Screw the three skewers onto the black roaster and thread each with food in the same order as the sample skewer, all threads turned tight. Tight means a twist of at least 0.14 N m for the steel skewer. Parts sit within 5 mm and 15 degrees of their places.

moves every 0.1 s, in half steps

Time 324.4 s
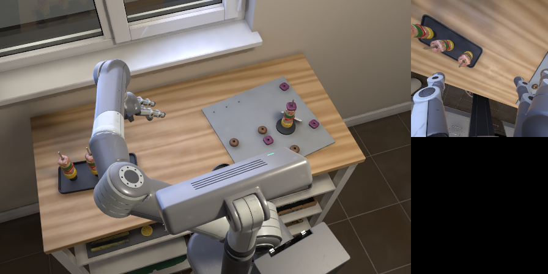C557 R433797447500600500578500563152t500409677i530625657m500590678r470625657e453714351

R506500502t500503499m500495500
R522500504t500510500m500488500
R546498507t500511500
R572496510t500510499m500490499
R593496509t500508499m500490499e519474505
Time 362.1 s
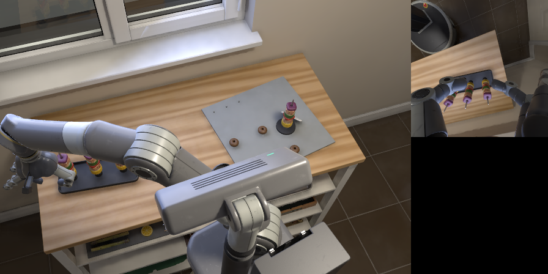C557 R381790393500600500400500508048t500463658i530625657m500534661r470625657e472695364

hold
hold
hold
hold
hold
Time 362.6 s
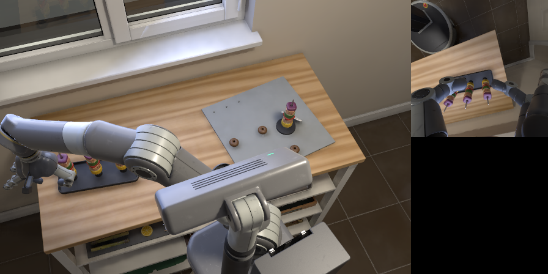C557 R381790393500600500400500508048t500463658i530625657m500534661r470625657e472695364

done
